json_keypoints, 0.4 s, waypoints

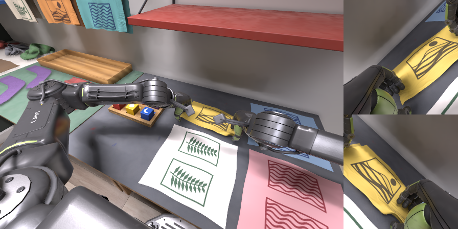R 474 -45 22, 13 2 -99, 98 14 14, 35, tips 15 22 124, 21 72 125, 4 72 125, -13 72 122, -28 74 110. L 479 162 22, 14 -3 -99, -97 21 -15, 35, tips 15 -22 124, 21 -72 125, 4 -72 125, -12 -72 122, -27 -74 110. Base. Head 25 45. Camera 96 35 426, 64 30 -71, 42 -91 0
{"right": {"points": [457.4, -47.3, 140.7, 446.5, -48.7, 18.1, 500.5, -41.1, 25.5], "thumb": [14.8, 21.9, 124.2], "index": [21.0, 72.1, 125.4], "middle": [3.8, 71.7, 125.5], "ring": [-12.7, 72.2, 121.8], "little": [-27.7, 73.9, 109.6]}, "left": {"points": [461.5, 166.5, 140.5, 452.0, 168.2, 17.8, 505.0, 156.7, 25.8], "thumb": [15.1, -21.9, 124.2], "index": [20.7, -71.7, 125.3], "middle": [3.9, -71.6, 125.3], "ring": [-12.4, -72.1, 121.6], "little": [-27.2, -73.9, 109.7]}, "base": [0.0, 0.0, 0.000], "head": [0.437, 0.786]}

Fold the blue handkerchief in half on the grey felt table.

{"right": {"points": [459.2, -45.7, 154.7, 445.3, -47.8, 32.4, 500.0, -40.0, 38.6], "thumb": [14.8, 20.7, 124.3], "index": [21.0, 73.1, 125.4], "middle": [3.8, 72.7, 125.5], "ring": [-12.6, 73.3, 121.8], "little": [-27.7, 75.5, 109.6]}, "left": {"points": [463.7, 165.4, 155.1, 450.8, 167.5, 32.6, 504.6, 155.8, 39.3], "thumb": [15.2, -20.9, 124.2], "index": [20.6, -72.7, 125.2], "middle": [3.9, -72.7, 125.2], "ring": [-12.6, -72.8, 121.2], "little": [-27.2, -75.5, 109.7]}, "base": [0.1, 0.0, 0.000]}
